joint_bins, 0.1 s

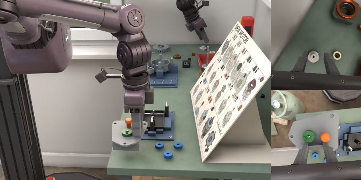R joints -2 119 -4 121 -69 21 133, 366 -405 87, 0 0 -100, 13 99 0, 35. L joints 106 44 -122 62 -53 3 -51, 706 420 59, 46 14 -88, 29 -96 0, 40. Torso joints 630. Base. Camera 363 -1192 571, 0 90 -43, 100 -2 -4

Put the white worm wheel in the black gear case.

128 128 128 128 128 128 128 0 128 128 128 128 128 128 128 92 128 128 128 128
